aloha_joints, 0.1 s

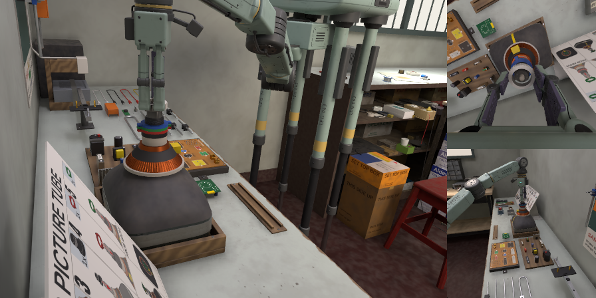R joints -33 115 93 34 73 109 -140, 854 167 1045, 0 1 -100, 68 73 0, 48. Torso joints 591. Base. Camera 1225 696 1209, -68 -63 -38, -70 71 8
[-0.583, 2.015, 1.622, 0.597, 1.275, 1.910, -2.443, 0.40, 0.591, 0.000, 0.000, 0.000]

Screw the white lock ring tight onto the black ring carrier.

[-0.626, 1.997, 1.611, 0.679, 1.264, 1.877, -2.481, 0.35, 0.591, 0.000, 0.000, 0.000]
